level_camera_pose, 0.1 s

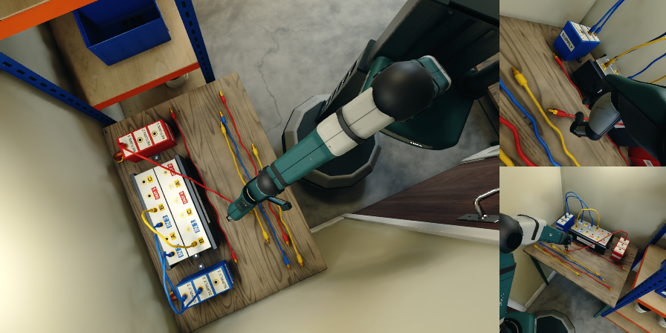R -36 961 -11, -2 100 8, -78 3 -63, 12, tips 18 28 106, 17 66 108, 7 44 74. Base. Camera 1032, -1 99 12, 100 1 0
R491740247498600508422503437012t500500500i500500500m500500500 B500500500

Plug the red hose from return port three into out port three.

R491746247497600508423503436012
